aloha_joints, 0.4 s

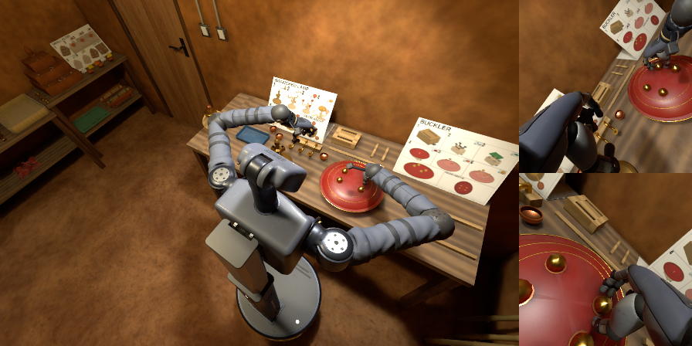R joints 87 44 -107 100 51 -49 63, 594 -166 95, -1 0 -100, 98 21 -1, 40, tips 15 19 124, 24 74 125, 6 74 125, -10 40 66, -22 39 60. L joints 90 50 -71 121 74 -80 44, 491 130 312, 0 0 -100, -89 45 0, 29, tips 16 -17 107, 17 -77 108, 6 -44 74, -10 -40 66, -21 -39 60. Torso joints 668. Base. Camera -213 -275 1165, 41 44 -80, 60 -79 -12
[1.576, 0.881, -1.237, 2.116, 1.300, -1.390, 0.775, 0.30, 0.016, -0.017, 0.107, 0.017, -0.077, 0.108, 0.006, -0.044, 0.074, -0.010, -0.040, 0.066, -0.021, -0.039, 0.060, 1.527, 0.762, -1.874, 1.742, 0.889, -0.859, 1.095, 0.42, 0.015, 0.019, 0.124, 0.024, 0.074, 0.125, 0.006, 0.074, 0.125, -0.010, 0.040, 0.066, -0.022, 0.039, 0.060, 0.668, 0.000, 0.000, 0.000]

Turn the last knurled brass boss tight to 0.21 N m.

[1.576, 0.878, -1.238, 2.116, 1.298, -1.391, 0.777, 0.30, 0.016, -0.016, 0.107, 0.017, -0.077, 0.108, 0.006, -0.044, 0.074, -0.010, -0.040, 0.066, -0.021, -0.039, 0.060, 1.581, 0.803, -1.867, 1.772, 1.003, -0.825, 0.924, 0.41, 0.015, 0.019, 0.124, 0.024, 0.074, 0.125, 0.006, 0.074, 0.125, -0.010, 0.040, 0.066, -0.021, 0.039, 0.060, 0.668, 0.000, 0.000, 0.000]
